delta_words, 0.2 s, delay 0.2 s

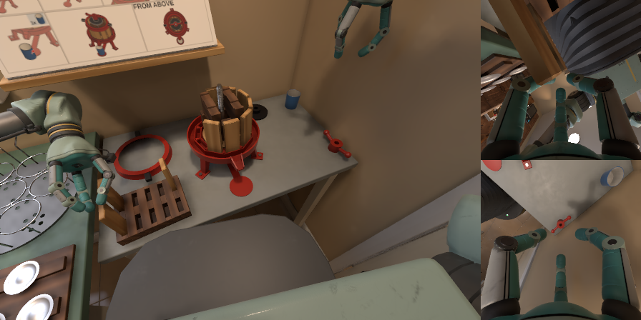R 260 196 504, 0 100 0, 77 0 64, 53, tips 0 -34 146, 30 17 146, -30 17 147. L -314 371 182, 45 40 -80, 87 -2 49, 22, tips 0 19 146, 16 -9 146, -16 -10 147. Base. Head -11 51. Camera 524, 0 78 62, 100 0 0

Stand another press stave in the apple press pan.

R near 1t500500500i500500500m500500500 L away 5 cw 1 open 1i500500500m500500500
